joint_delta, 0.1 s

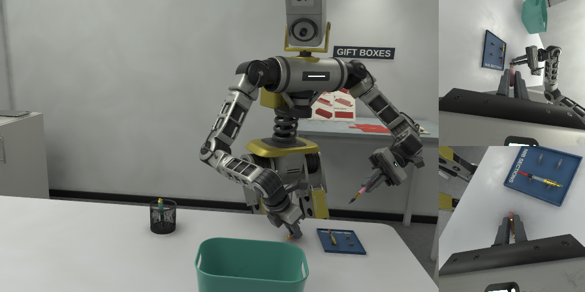R joints 8 32 -8 88 -112 93 -90, 379 -241 18, -7 57 -82, 99 12 0, 11. L joints 34 34 -55 102 -94 46 -163, 415 -19 144, 10 -86 -50, -39 -50 78, 10. Torso joints 420. Base. Camera 1198 -893 528, -87 42 -25, 43 90 3

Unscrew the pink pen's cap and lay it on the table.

R500500500500500500500513 L500500500500500500500490 B500500500
